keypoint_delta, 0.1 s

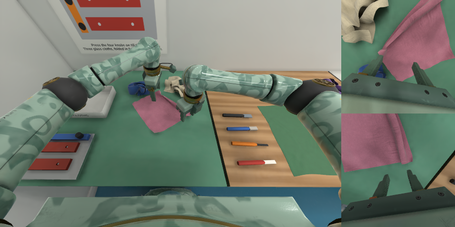R 78 435 291, -1 100 -1, 81 1 59, 48. L -74 414 420, 1 100 0, -18 0 -98, 80. Base. Head 0 55. Camera 1291, 0 82 57, 100 0 0

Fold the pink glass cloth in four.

R500500500 L500500500 B505500500 E499500
